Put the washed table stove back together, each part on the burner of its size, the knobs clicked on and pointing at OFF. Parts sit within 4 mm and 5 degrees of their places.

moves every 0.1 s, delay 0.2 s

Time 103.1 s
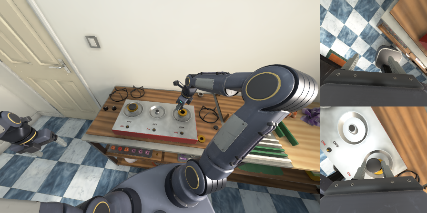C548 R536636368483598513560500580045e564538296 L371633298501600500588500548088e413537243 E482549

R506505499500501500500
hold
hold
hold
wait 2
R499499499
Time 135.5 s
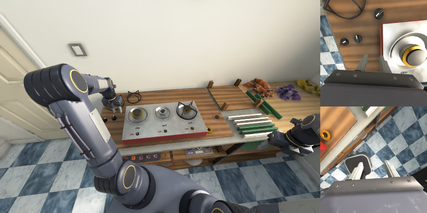C547 R631633296500600500588500452064e585536244 L425647369501600500600499495028e438542307 E519548

L473530512501493501500
L477525510501494500500
L483517507501496500500
L490510503
L495505501500499500500
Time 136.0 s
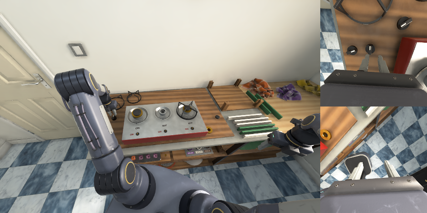C547 R631632296500600500588500452064e586536244 L411664375500600500600500507026e435553321 E519548

hold
L499500500
L500499499
hold
hold
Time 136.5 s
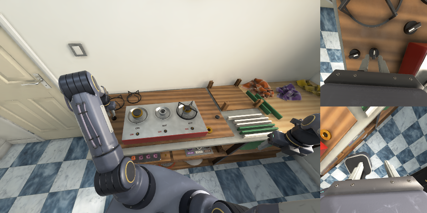C547 R631632296500600500588500452064e586536244 L408667377500600500600500510026e433556324 E519548

hold
hold
L501499499
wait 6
L500505499
L501512499501499501500
L501516499
L500516499
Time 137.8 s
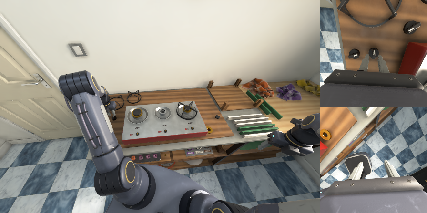C547 R631632296500600500588500452064e585536244 L408668377500600500600500510026e433557324 E519548

L499512499
L500507499
hold
hold
hold
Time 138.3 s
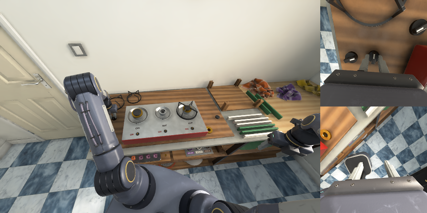C547 R631632296500600500588500452064e586536244 L408675377500600501599500510026e433560327 E519548

L500499499500500500474
hold
hold
hold
hold
hold
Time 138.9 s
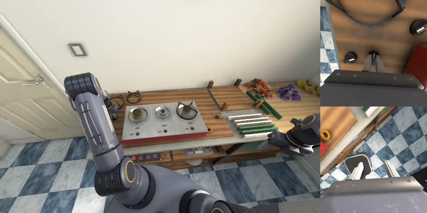C547 R631632296500600500588500452064e586536244 L408675377500600501599500510011e433560327 E519548

L500495499
L500488499
L503480497
L508474493
L514471488
L520471484
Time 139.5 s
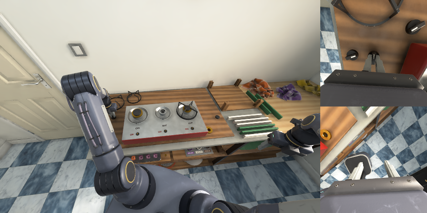C547 R631632296500600500588500452064e586536244 L409669376499600501599500510011e433557325 E519548

L527473479
L532473474
L537474471
L538477470
L540478469
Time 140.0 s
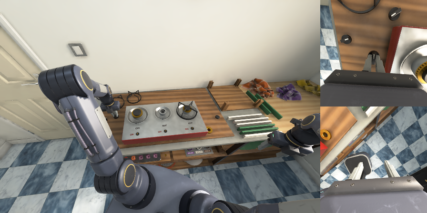C547 R631633296500600500588500452064e585536244 L422655366499600501599501510011e438545311 E519548

L541480468
L541482468
L541483468
L541484468
L541486468
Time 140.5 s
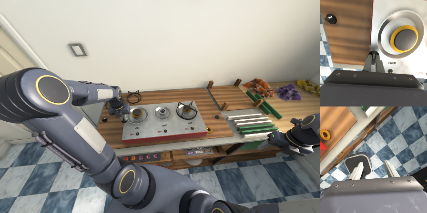C547 R631633296500600500588500452064e585536244 L444644350499600501599501510011e438536290 E519548

L537491471
L529497477
L520502484
L510505491
L504505496
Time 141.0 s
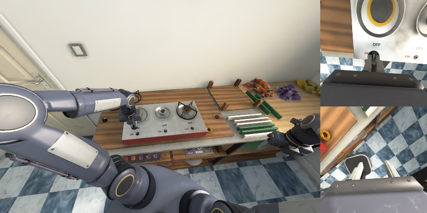C547 R631633296500600500588500452064e585536244 L463640335499600501599501510011e433535279 E519548

hold
hold
L499499499
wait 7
L499500499
hold
hold
hold
L499510496
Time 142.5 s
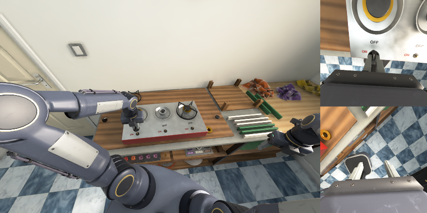C547 R631633296500600500588500452064e585536244 L464641334500600501599500510011e433535280 E519548

L500521493499499500500
L500522494
L499517498
L499512499
L499508499
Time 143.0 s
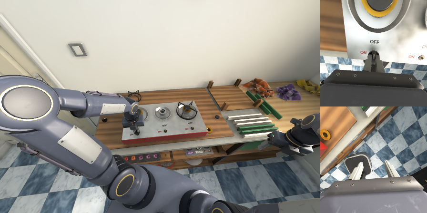C547 R631633296500600500588500452064e585536244 L464649332499600499599501511011e436535284 E519548

L500506499
L499506499
L499508499
L499509499
L499512499
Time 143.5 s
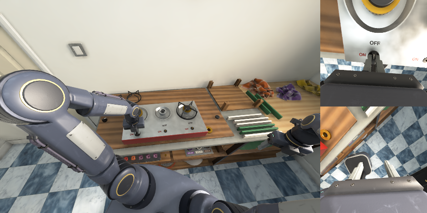C547 R631633296500600500588500452064e585536244 L464653332500600499599500511011e439535288 E519548

L499514500
L499516500
L499501501500500500500
hold
hold
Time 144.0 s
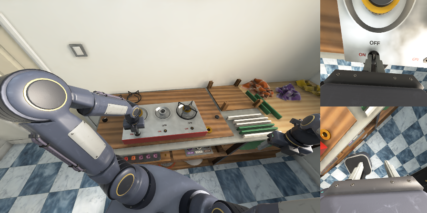C547 R631633296500600501588500452064e585536245 L464653333500600500599500511011e439535290 E519548

hold
hold
L499500501
hold
L499499500
hold
L499498500
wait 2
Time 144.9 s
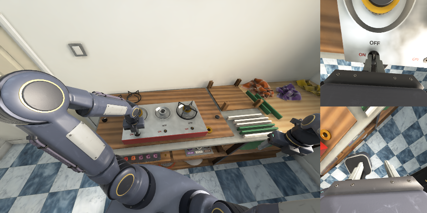C547 R631633296500600500588500452064e585536244 L464653332500600500599500511011e439535288 E519548

L499498500500500500513
hold
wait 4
L500495499
L500489499
L497483501500501500500
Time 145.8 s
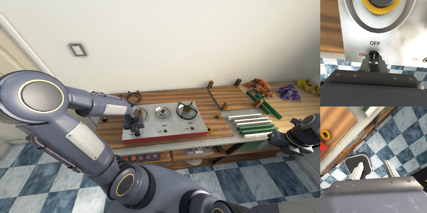C547 R631633296500600500588500452064e585536244 L464653332500600500599500511024e438535288 E519548

L492479503500504500500
L485480507500507500500
L478486511500509500500
L472495515500512500500
L466501517500515500500
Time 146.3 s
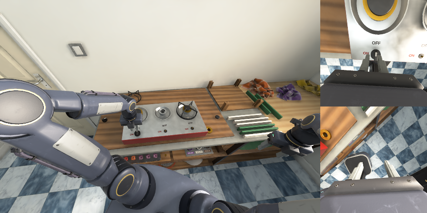C547 R631633296500600500588500452064e585536244 L461644334500600500600500506024e434535281 E519548

L463507519500517500500
L459511521500518500500
L459513521500518500500
L459515521500519501500
L458516522501519501500
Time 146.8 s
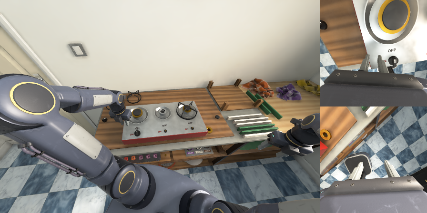C547 R631633296500600500588500452064e585536244 L444646344500600500598500479024e436536286 E519548

L458516522501519500500
L458515521500519500500
L459515521500519500500
L460515521501519500500
L460516521501519500500
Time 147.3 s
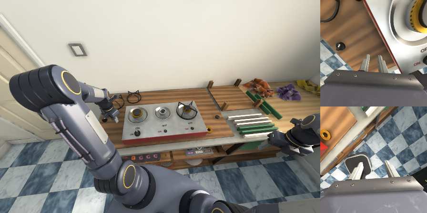C547 R631633296500600500588500452064e585536244 L421654356500600499585499447024e436541302 E519548

L459516521500519501500
L460515521500519501500
L464513519501516500500
L472510514501512500500
L480507510501509500500
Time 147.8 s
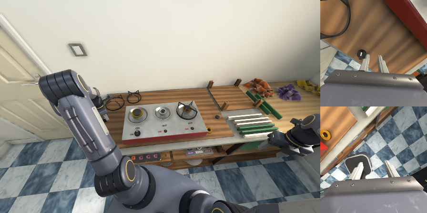C547 R631632296500600500588500452064e586536244 L400663368500600499562499421024e429552317 E519548

L489504506501506500500
L494501502500503501500
hold
hold
hold
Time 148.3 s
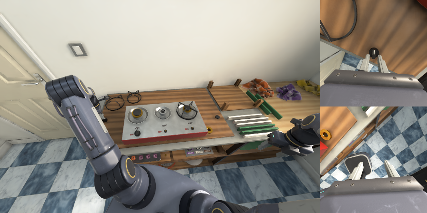C547 R631632296500600500588500452064e586536244 L390667373500600500549500413024e424559321 E519548

R500500499
hold
L501499499
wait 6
L501506499501500499500
L501513498
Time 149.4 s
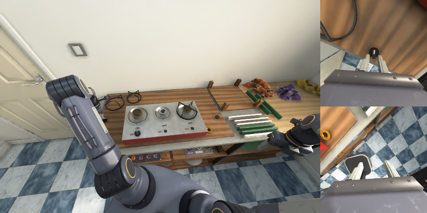C547 R631633296500600500588500452064e586536244 L391666373500600500550500413024e424559321 E519548

L501517498
L500517498
L500512499
L500507499
hold
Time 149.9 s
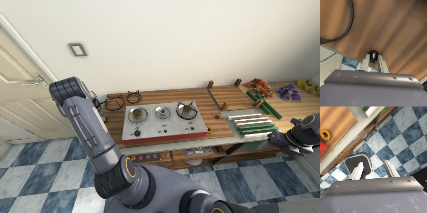C547 R631633296500600500588500452064e586536244 L391674372501600500549500413024e422563324 E519548

hold
hold
L500499499500500500476
hold
hold
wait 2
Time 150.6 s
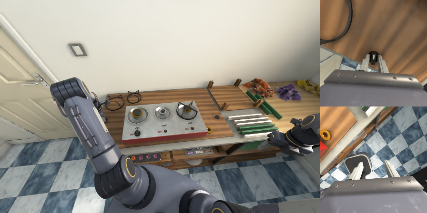C547 R631633296500600500588500452064e586536244 L391675372501600500549500413021e422563324 E519548

hold
L501495499
L501487499
L503479498500499500500
L508474497500498500500
L514472495500496500500
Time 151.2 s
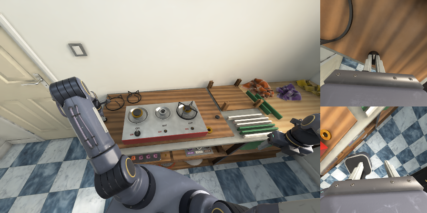C547 R631633296500600500588500452064e586536244 L391673372501600500549500413011e422562323 E519548

L520472494500495500500
L526473492500493500500
L530476490500491500500
L536477488500489500500
L542478487500488500500
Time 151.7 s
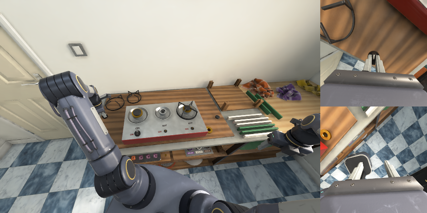C547 R631633296500600500588500452064e586536244 L399659370500600501556500417011e428552316 E519548

L546479486500487500500
L550481485500487500500
L552482485499486499500
L553484484499485499500
L552487484500485500500
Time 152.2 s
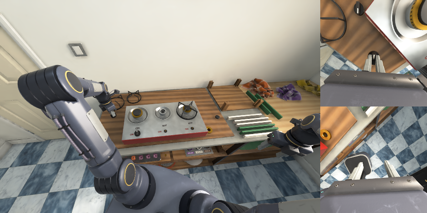C547 R631633296500600500588500452064e585536244 L422648364500600501573501432011e436541303 E519548

L552488484500485500500
L554488484500484499500
L553489485500484499500
L554490484500484500500
L552491484499485500500
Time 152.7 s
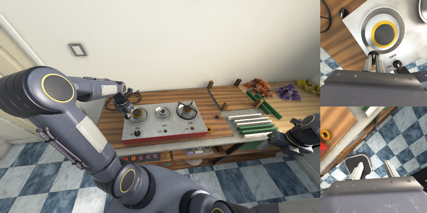C547 R631633296500600500588500452064e585536244 L450641356500600501589501454011e439536293 E519548

L552492484500485499500
L552493484500485499500
L554494484500484499500e520497506
L554496484500484499500
L552498485500485500500
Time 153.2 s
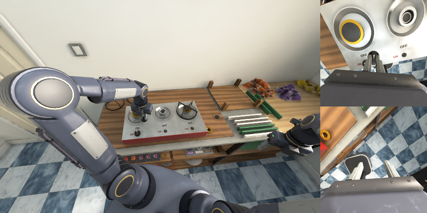C547 R631633296500600500588500452064e585536244 L478637347499600501598501481011e443535292 E519548

L545502486500487500500
L537506488500489499500
L527510491500492499500
L518511494500495499500
L508509497
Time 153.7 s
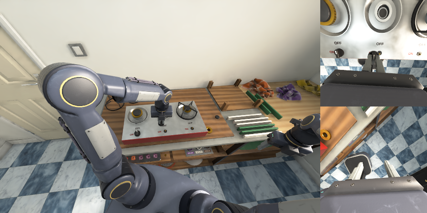C547 R631633296500600500588500452064e585536244 L504637340499600501600501506011e456535296 E519548

L502506499500499500500
hold
hold
L499499499
hold
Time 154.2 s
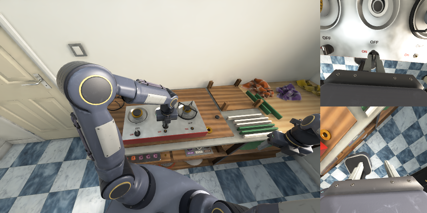C547 R631633296500600500588500452064e585536244 L509642339499600500599501511011e461535298 E519548

hold
hold
L498500500
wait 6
L499509496500500499500
L500519493500499498500
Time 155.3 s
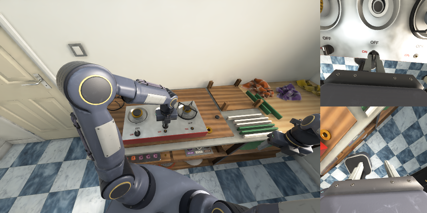C547 R631633296500600500588500452064e585536244 L509642339499600500599501511011e461535298 E519548

L500521494
L500517497
L499512499
L499509499
L499506499
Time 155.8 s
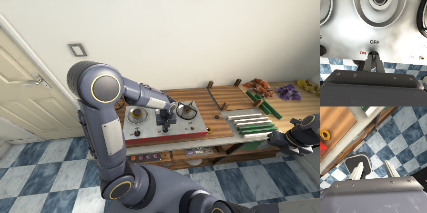C547 R631633296500600500588500452064e585536244 L509650337501600500599499511011e464537301 E519548

L499505500
L499506500
L499508499
L499510499
L499512499
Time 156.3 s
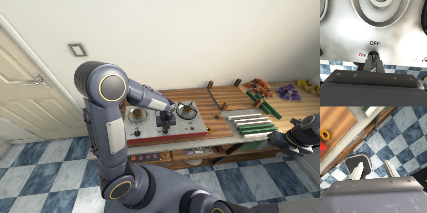C547 R631633296500600500588500452064e585536244 L509653337501600501599499511011e467538303 E519548

L499514499
L499515499
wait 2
L499510500
L499505499
L499502499
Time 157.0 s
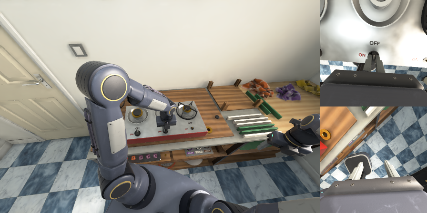C547 R631633296500600500588500452064e586536245 L509654338501600501599499511011e468538304 E519548

L499498499
hold
hold
L499498500500500500540
L499498500500500500540
L499498500500500500540
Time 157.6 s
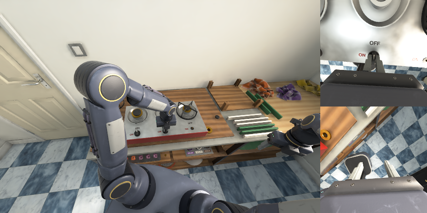C547 R631633296500600500588500452064e585536244 L509654337501600501599499511011e467538303 E519548

L499498500500500500540
L499498499500500500540
L499499499500500500526
L499500499
hold
